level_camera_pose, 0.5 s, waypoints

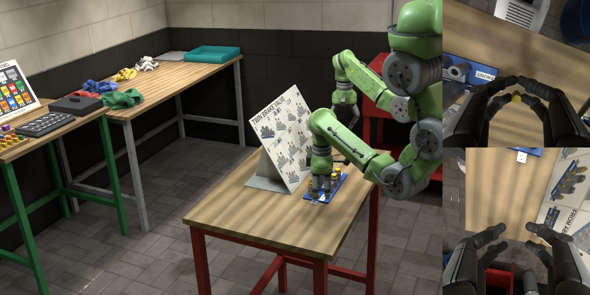R 419 754 1796, 0 100 0, -96 0 26, 32, tips 18 -24 146, 18 24 146, -18 24 147, -18 -24 146. L 256 820 1387, -1 100 0, -22 -1 -98, 0, tips 18 8 144, 18 -6 143, -18 -14 146, -18 15 146. Base. Camera 882, -4 41 91, 100 9 0
R605688699500600500404500526032t500500500i500500500m500500500r500500500 L564705597499600500478499402000t500500500i500500500m500500500r500500500 B500500500

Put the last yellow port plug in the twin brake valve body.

L579700620500600500478500402000t500499500i500503499m500512495r500488495
